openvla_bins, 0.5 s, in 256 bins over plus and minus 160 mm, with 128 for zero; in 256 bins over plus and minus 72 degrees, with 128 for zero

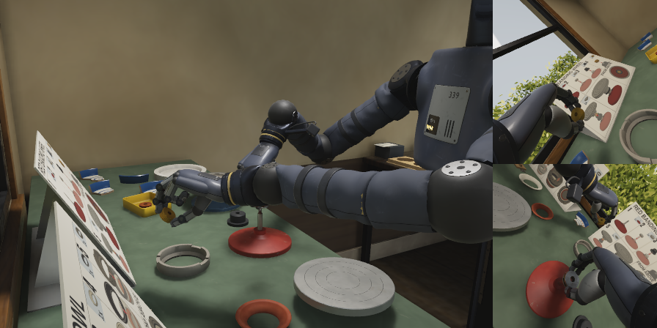R 34 87 967, 0 97 24, -65 18 -74, 30, tips 15 22 124, 24 67 126, 6 67 125, -10 42 56, -22 42 51. L -149 95 779, -66 70 27, 69 71 -15, 22, tips 15 -27 124, 24 -64 125, 7 -64 126, -10 -43 56, -22 -42 51. Base. Camera 434, 0 -97 -24

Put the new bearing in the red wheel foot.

126 141 130 128 128 130 41 128 128 128 128 128 128 128 128 128 128 128 128 128 128 128 128 128 128 128 128 128 18 128 128 128 128 128 128 127 128 127 128 128 128 128 128 128 128 128 128
